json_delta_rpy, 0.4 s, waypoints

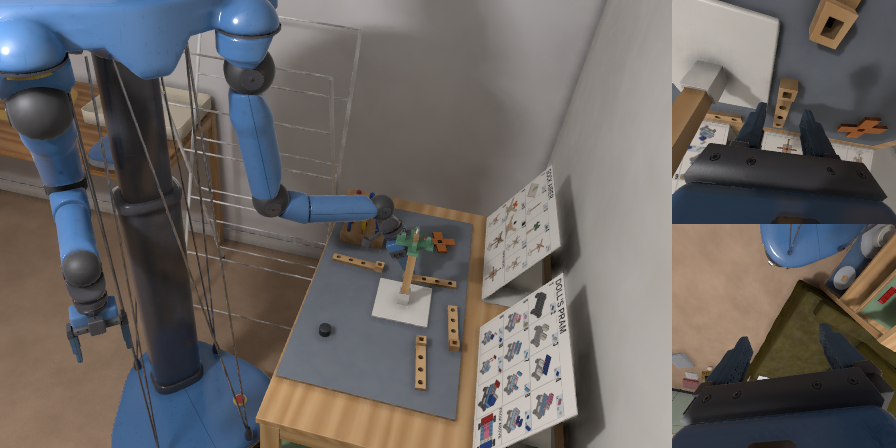R 225 -236 941, 14 -2 -99, 14 99 0, 94. L 279 636 850, 34 36 -87, -73 69 0, 48. Base. Camera 1166 -314 2004, -63 46 -63, 55 83 7

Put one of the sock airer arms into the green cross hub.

{"right": {"position": {"x": 0.1, "y": 0.1, "z": 0.2}}, "left": {"position": {"x": -0.1, "y": 0.5, "z": -30.6}, "rotation": {"roll": 0.0, "pitch": 0.0, "yaw": 0.5}}}
